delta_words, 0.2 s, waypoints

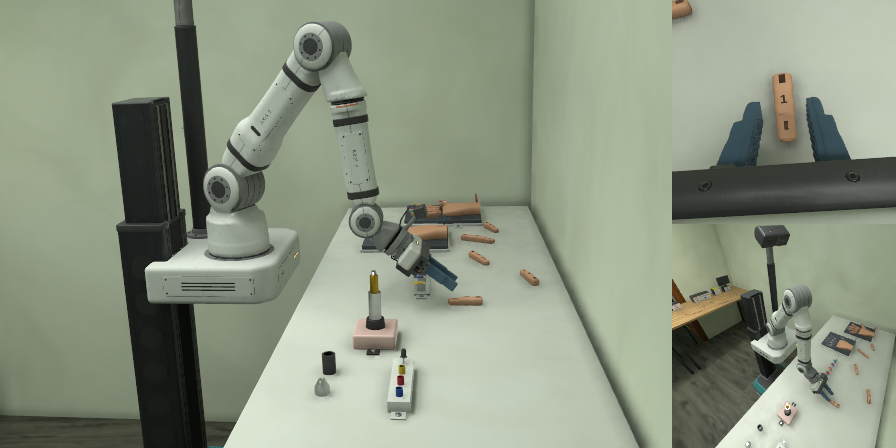R 221 528 1536, 78 61 -11, -14 0 -99, 35. Base. Camera 581, -1 25 97, 100 4 0

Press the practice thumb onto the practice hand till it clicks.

R right 10 down 8 near 1 ccw 1 tipleft 1 B500500500
